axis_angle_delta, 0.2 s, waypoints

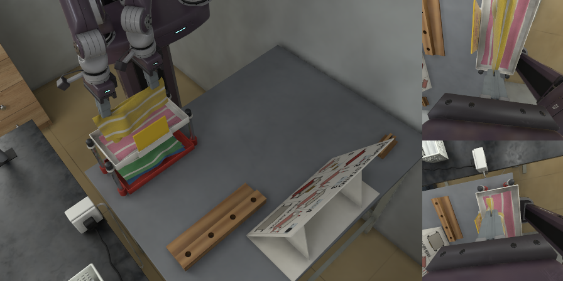R 330 -286 340, 3 -16 -99, -99 -13 0, 2. L 310 -118 340, 0 -1 -100, -99 -14 0, 3. Base. Camera 1125 -355 1122, -54 27 -80, 53 84 -8

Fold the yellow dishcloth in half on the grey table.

right position: 0.0 0.0 0.0; rotation: -0.23 0.01 -0.97 0.2; gripper: 0.2
left position: 0.0 0.2 -0.1; rotation: 0.83 0.29 -0.48 0.7; gripper: 0.5
base: 0.0 0.0 0.0
